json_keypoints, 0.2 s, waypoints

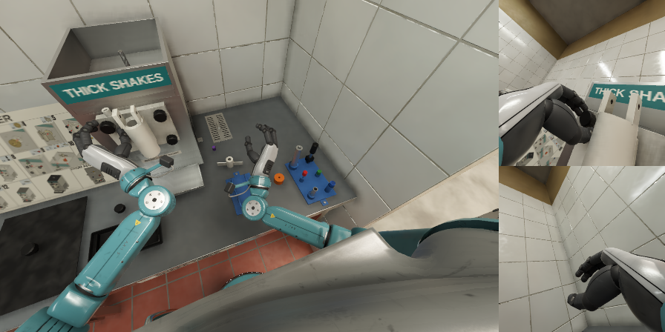R 510 -180 935, 100 0 0, 0 -77 64, 35, tips 15 22 125, 24 72 126, 7 72 125. L 568 185 1022, 100 0 0, 0 -82 -57, 35, tips 16 -22 124, 24 -71 125, 6 -72 125. Base. Camera 138 -25 1344, 53 -20 -82, -35 -94 0
{"right": {"points": [390.0, -180.0, 934.6, 510.0, -158.8, 916.7, 510.0, -201.2, 952.3], "thumb": [14.7, 21.5, 124.6], "index": [24.1, 71.9, 125.6], "middle": [6.6, 71.8, 125.1]}, "left": {"points": [447.9, 185.7, 1022.0, 567.8, 162.6, 1006.5, 568.0, 207.7, 1038.0], "thumb": [15.6, -21.8, 124.5], "index": [23.6, -71.4, 124.9], "middle": [6.2, -72.2, 124.9]}, "base": [0.0, 0.0, 0.000]}

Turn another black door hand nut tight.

{"right": {"points": [390.0, -180.0, 934.7, 510.0, -158.8, 916.8, 510.0, -201.1, 952.3], "thumb": [14.5, 21.5, 124.6], "index": [24.1, 71.8, 125.6], "middle": [6.6, 72.2, 125.1]}, "left": {"points": [447.9, 185.7, 1024.0, 567.8, 162.5, 1008.5, 568.0, 207.7, 1040.1], "thumb": [15.4, -21.6, 124.5], "index": [23.7, -71.4, 124.9], "middle": [6.1, -72.9, 124.9]}, "base": [0.0, -0.2, -0.001]}
